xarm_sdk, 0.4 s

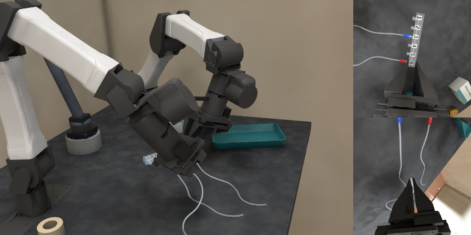R 379 -175 60, 46 35 -82, 46 69 55, 5. L 329 -42 62, -34 -18 -92, -70 71 13, 17. Camera 593 -820 447, -32 88 -36, 95 31 -7
right.set_servo_cartesian([379.3, -175.4, 59.9, 146.0, 8.9, 140.2])
right.set_gripper_position(62)
left.set_servo_cartesian([329.1, -41.8, 62.0, 172.3, -21.4, -132.5])
left.set_gripper_position(193)

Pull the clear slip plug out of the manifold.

right.set_gripper_position(0)
left.set_servo_cartesian([337.8, -49.4, 53.8, 174.1, -21.2, -131.6])
left.set_gripper_position(80)
